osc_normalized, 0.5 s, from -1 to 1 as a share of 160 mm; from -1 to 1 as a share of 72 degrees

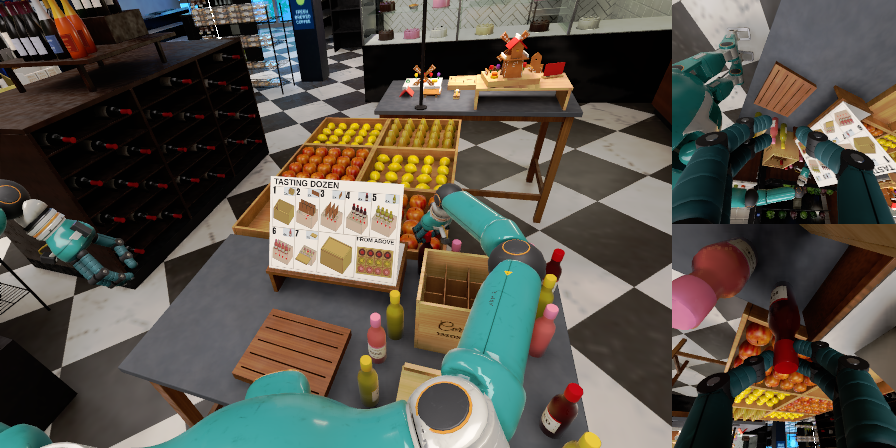R 671 -431 175, 44 4 -90, -10 99 0, 17, tips 0 -17 145, 12 18 146, -12 17 146. L 436 316 426, 1 -49 -87, 100 1 1, 26, tips 0 22 146, 12 -21 147, -12 -21 147. Base. Camera -132 -125 902, 79 -2 -61, -11 -99 -11

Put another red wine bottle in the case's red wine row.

[-0.003, 0.001, 0.232, 0.000, 0.000, 0.000, 0.96, 0.000, 0.000, 0.000, 0.000, 0.000, 0.000, 0.000, 0.000, 0.000, 0.000, 0.000, 0.000, 0.000, 0.000, 0.000, 0.59, 0.000, 0.000, 0.000, 0.000, 0.000, 0.000, 0.000, 0.000, 0.000, 0.000, 0.000, 0.000]
